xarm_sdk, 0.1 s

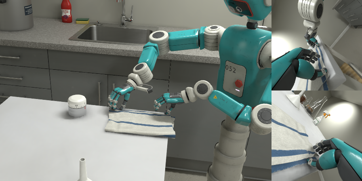R 478 -179 937, 42 12 -90, 91 4 42, 24, tips 10 15 82, 14 49 83, 2 49 83, -8 49 80, -18 50 72. L 358 -81 938, 30 -29 -91, -65 63 -42, 28, tips 10 -13 82, 14 -51 83, 2 -51 83, -8 -51 80, -18 -53 72. Camera 996 592 1452, -55 -71 -43, -80 60 4
right.set_servo_cartesian([478.1, -178.9, 936.6, 154.9, -5.2, 95.1])
right.set_gripper_position(321)
right.move_thumb(10.1, 15.1, 82.0)
right.move_index(14.3, 48.8, 83.1)
right.move_middle(2.3, 49.2, 82.6)
right.move_ring(-8.3, 49.4, 80.1)
right.move_little(-18.2, 50.4, 71.9)
left.set_servo_cartesian([358.2, -80.6, 938.0, -155.1, -0.1, -134.0])
left.set_gripper_position(372)
left.move_thumb(9.9, -13.2, 82.3)
left.move_index(14.3, -50.7, 83.1)
left.move_middle(2.5, -51.0, 82.8)
left.move_ring(-7.9, -50.8, 80.3)
left.move_little(-18.3, -52.7, 71.8)

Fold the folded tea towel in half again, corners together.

right.set_servo_cartesian([478.8, -179.1, 934.9, 154.9, -5.2, 95.1])
right.set_gripper_position(374)
right.move_thumb(10.1, 10.9, 82.1)
right.move_middle(2.3, 49.4, 83.3)
right.move_little(-18.2, 50.5, 71.9)
left.set_servo_cartesian([355.0, -77.1, 936.3, -155.1, -0.1, -133.9])
left.set_gripper_position(422)
left.move_thumb(10.6, -9.3, 82.2)
left.move_little(-18.3, -52.4, 71.8)
